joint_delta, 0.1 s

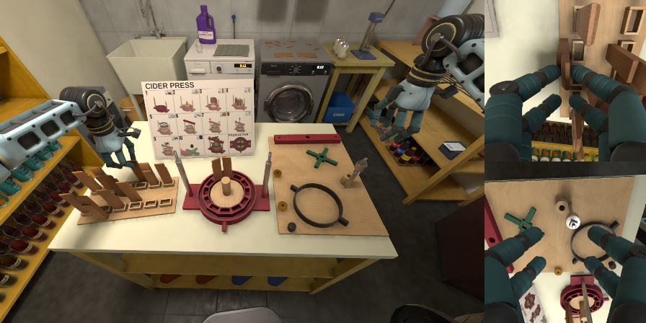R joints 89 65 -68 76 -95 110 19, 499 -449 1104, -1 1 -100, -99 15 1, 45, tips 19 -30 131, 19 30 131, -19 30 131, -19 -30 131. L joints 88 43 -91 62 -90 86 -159, 590 329 966, 1 0 -100, -100 -3 -1, 9, tips 19 13 131, 19 -13 131, -19 -12 132, -19 12 131. Torso joints 728. Base. Head -6 48. Camera 133 -9 1427, 67 -7 -74, -11 -99 0

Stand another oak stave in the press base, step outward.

R500500500500500500500499t500499500i500500500m500500500r500500500 L495499499498498493499491t500494500i500505500m500506500r500494500 B500500500
